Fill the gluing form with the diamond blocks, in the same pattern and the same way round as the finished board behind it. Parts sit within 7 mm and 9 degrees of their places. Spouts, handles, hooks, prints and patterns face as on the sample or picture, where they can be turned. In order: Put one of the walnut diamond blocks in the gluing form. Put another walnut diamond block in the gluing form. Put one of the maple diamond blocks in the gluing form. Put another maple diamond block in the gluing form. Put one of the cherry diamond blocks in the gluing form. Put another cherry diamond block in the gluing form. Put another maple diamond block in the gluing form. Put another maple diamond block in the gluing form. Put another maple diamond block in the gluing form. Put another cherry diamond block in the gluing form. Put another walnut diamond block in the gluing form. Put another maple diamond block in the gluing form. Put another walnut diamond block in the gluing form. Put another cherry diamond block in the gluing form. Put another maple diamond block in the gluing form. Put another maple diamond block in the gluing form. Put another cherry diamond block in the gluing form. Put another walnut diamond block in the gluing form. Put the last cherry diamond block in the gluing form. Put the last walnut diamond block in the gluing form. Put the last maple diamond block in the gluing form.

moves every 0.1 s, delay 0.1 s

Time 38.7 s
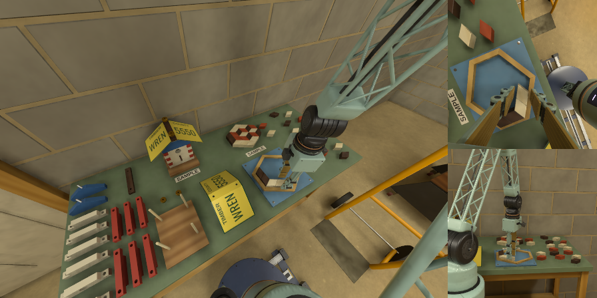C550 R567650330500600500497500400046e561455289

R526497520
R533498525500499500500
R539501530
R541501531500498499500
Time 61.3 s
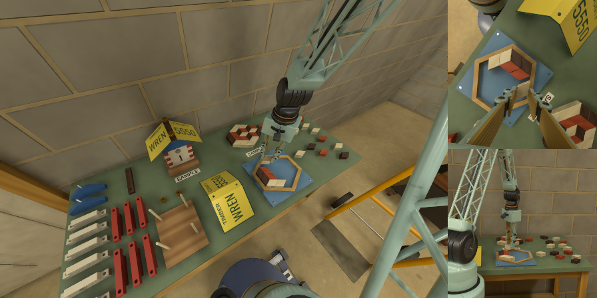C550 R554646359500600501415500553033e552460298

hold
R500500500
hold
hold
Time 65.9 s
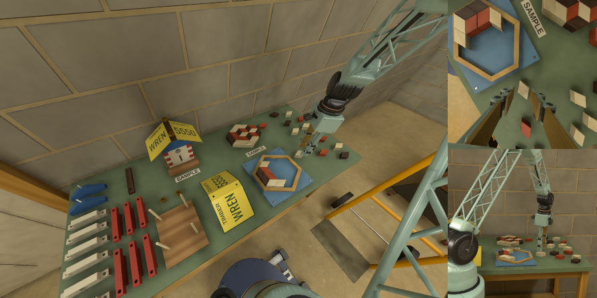C550 R605650376499600499515501599046e583471309

hold
R500501500500500499500
hold
hold
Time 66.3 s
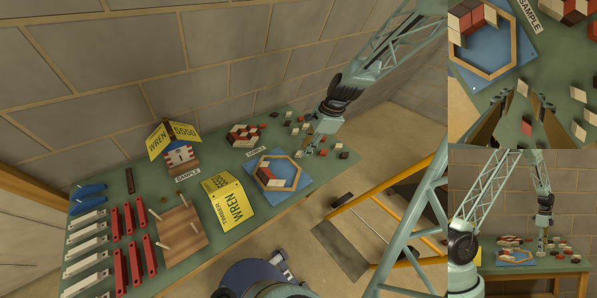C550 R607651376500600500518500598046e583472309

hold
R500511500
R499520499500499500479
R500518500
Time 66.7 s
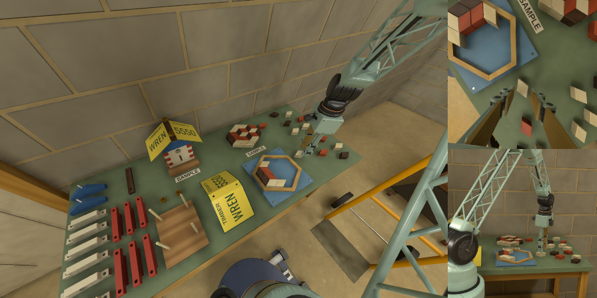C550 R607652376500600500517500598046e584473311

R500506500
R500501500
hold
hold
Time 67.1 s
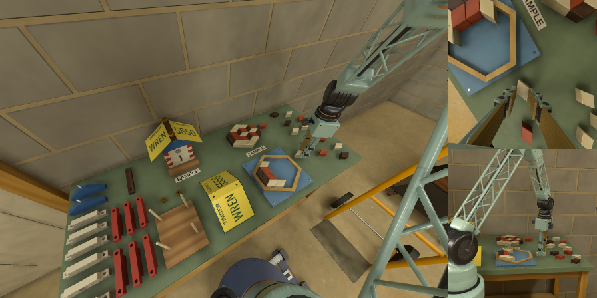C550 R606657376500600500517500599033e584475313

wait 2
R500499500
R500492500
R500483499
R497478495
R493478489500499500500
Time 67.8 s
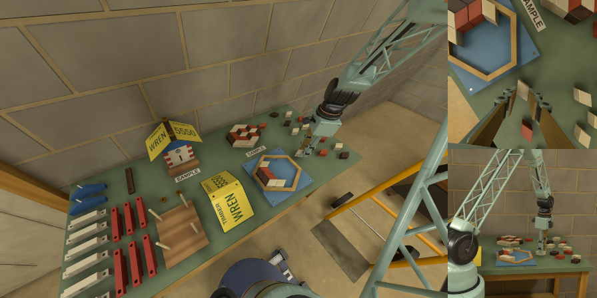C550 R606654376501600500517500599033e584473311

R488482481500498500500
R483486473499498500500
R479492466499497501500
R477495462499497501500
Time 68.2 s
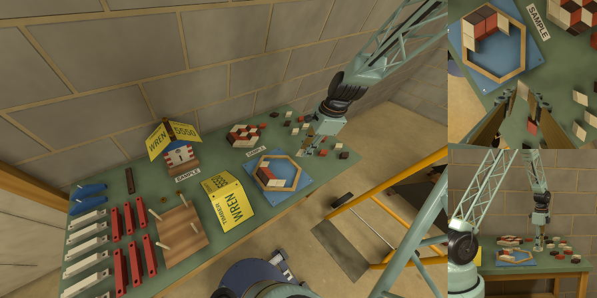C550 R603646370501600501515499599033e579465301

R476498461499497501500
R476500460498496501500
R476501460498496501500
R476500461498497501500
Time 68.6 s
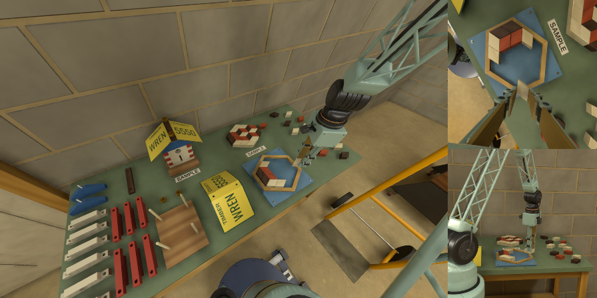C550 R591644351501600502509498600033e573458292

R478501464498497501500
R481501468498497501500
R485502475
R488502482498499501500
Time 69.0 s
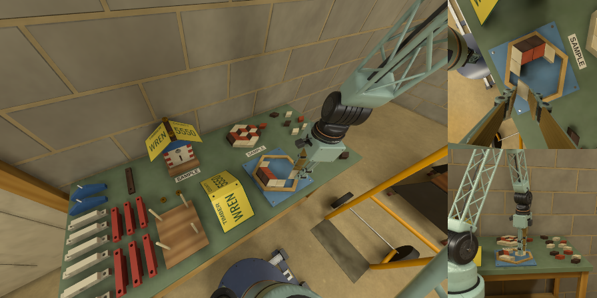C550 R581645335501600501504499600033e568454285

R493502489
R496502494499499501500
R499501498
hold
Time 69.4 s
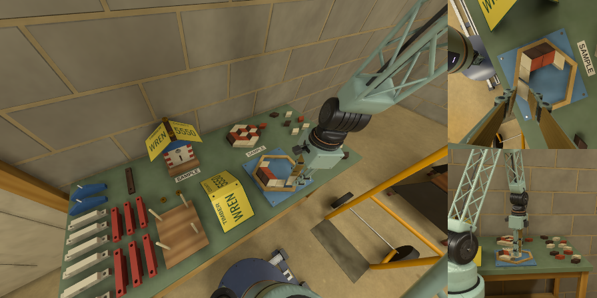C550 R578645329501600500503500600033e566453283

hold
hold
hold
R500506500
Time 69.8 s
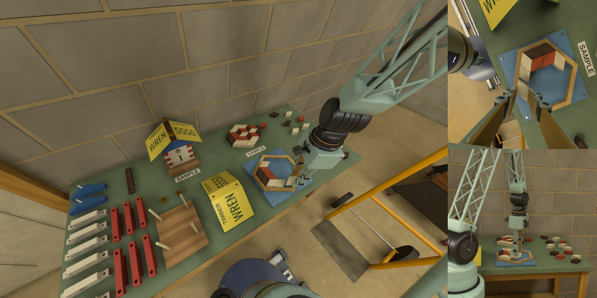C550 R578646329500600500503500600033e567453283

R500512500
R499512501
R498508501
R498508501
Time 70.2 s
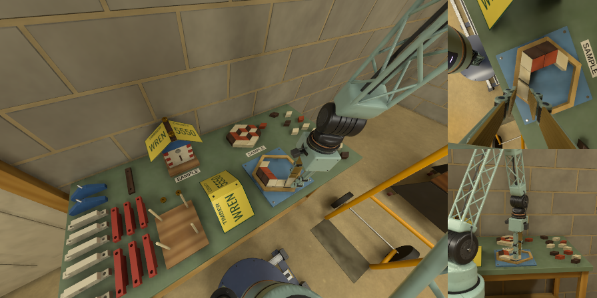C550 R578650329500600500503500600033e567455287

R499510500
R499509500
R500507499500500500513
R500504499
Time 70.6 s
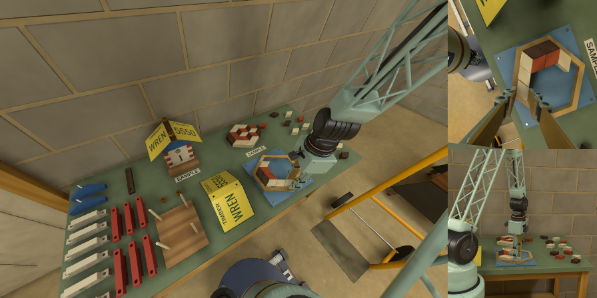C550 R577654330500600500503500600033e568457292

hold
hold
hold
hold
R500490500
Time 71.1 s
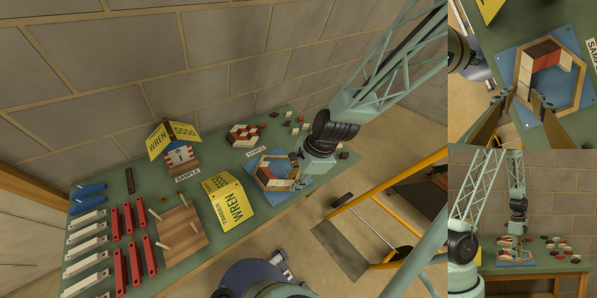C550 R577654329500600500503500600046e568458293

R500481502
R503482509500497500500
R508491520500493500500
R512497531500489500500
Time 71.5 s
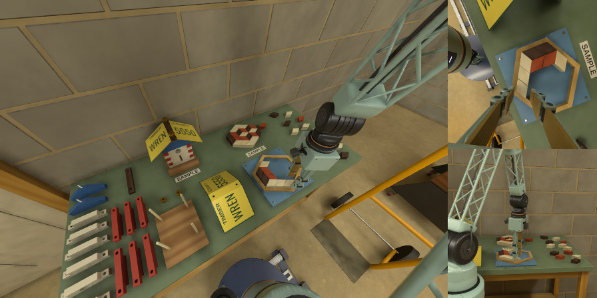C550 R578648331501600500501500600046e567455287

R515499540500486500500
R518500546500484500500
R519500549500483500500
R519500550501482500500
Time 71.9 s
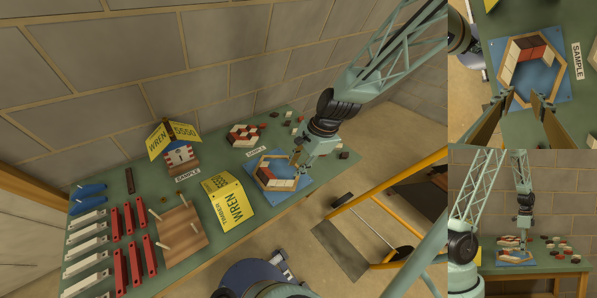C550 R584647347500600499481501598046e570459294

R518501550502482499500
R519500550502483499500
R519501550502483499500
R520501550502482499500
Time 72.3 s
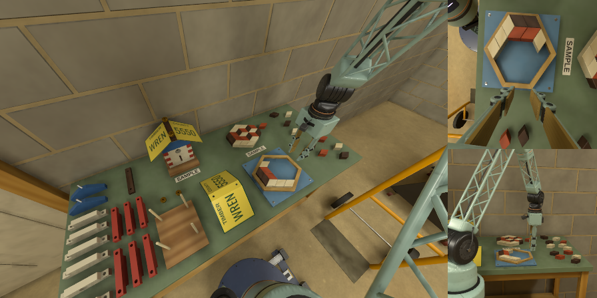C550 R592647369500600498455501589046e575466305

R519500550502482499500
R519500550502483499500
R519501550502483500500
R519501550503482500500
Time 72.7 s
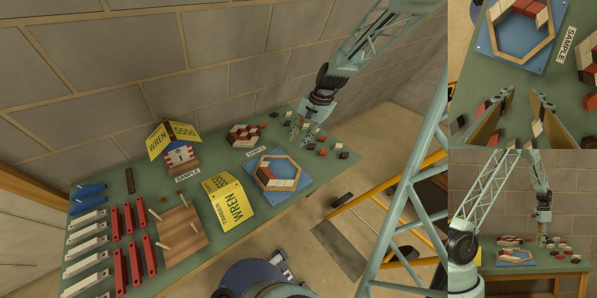C550 R601647391500600498433502574046e579476316

R518503550503483499500
R516503546503484499500
R515505541502486499500
R513506532502489499500
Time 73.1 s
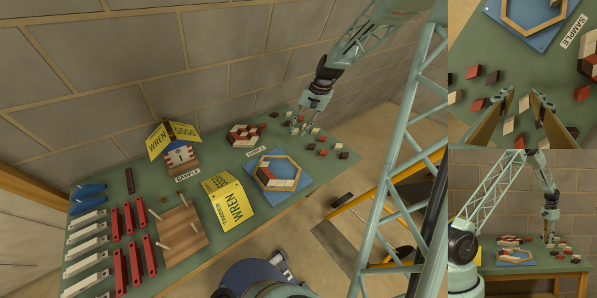C550 R609648412499600498416500554046e584487327

R509507524503492499500
R505505514503495499500
R502504507502497499500
R501502503
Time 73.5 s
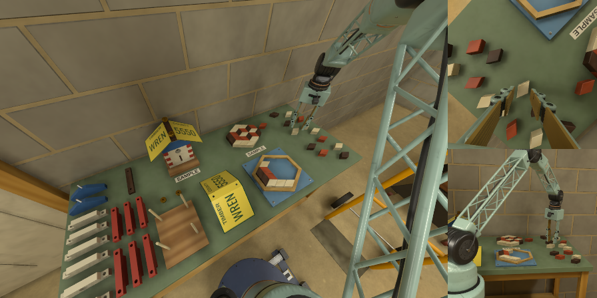C550 R613650423500600499409500542046e586495333

hold
hold
hold
hold
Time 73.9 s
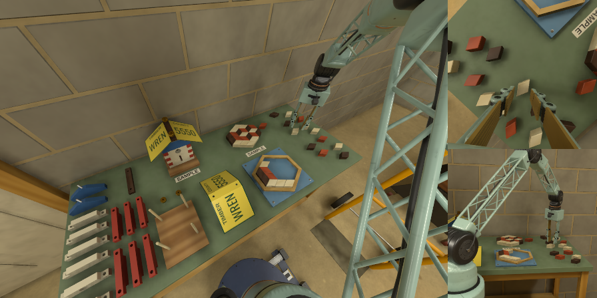C550 R613651424500600500409500541046e586496333

R499511500
R499520499500500500479
R500518500
R500507499
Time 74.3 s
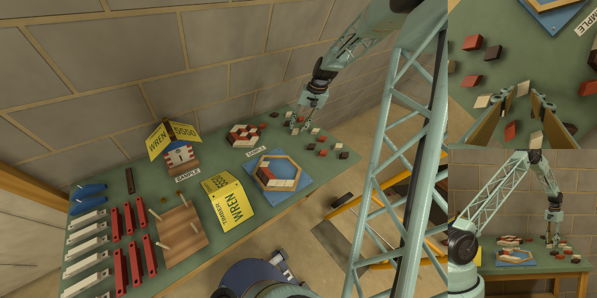C550 R613655423500600500409501541046e586497335

R500502500501501500500
hold
hold
hold
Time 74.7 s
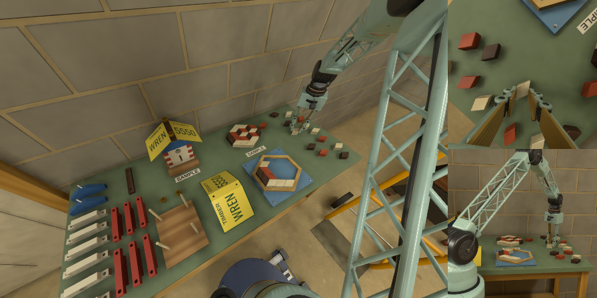C550 R613657424500600500409500542033e587498336

hold
R499500500
R500492500
R499483499
R496477495
